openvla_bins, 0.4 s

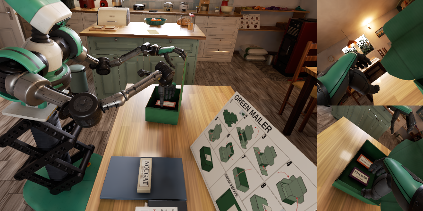R 22 -26 980, -3 85 52, 17 -51 84, 58, tips 15 10 125, 21 83 126, 4 83 125, -13 84 122, -27 86 109. L 120 -253 1179, 66 73 19, -70 49 52, 65, tips 15 -6 124, 21 -87 126, 4 -87 125, -12 -87 122, -27 -88 110. Base. Camera 1400, 3 -85 -52

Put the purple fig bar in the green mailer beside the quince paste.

127 140 132 128 128 128 154 128 128 128 128 128 128 128 128 128 128 128 128 128 128 128 128 128 128 128 128 128 174 128 128 128 128 128 128 128 128 128 128 128 128 128 128 128 128 128 128
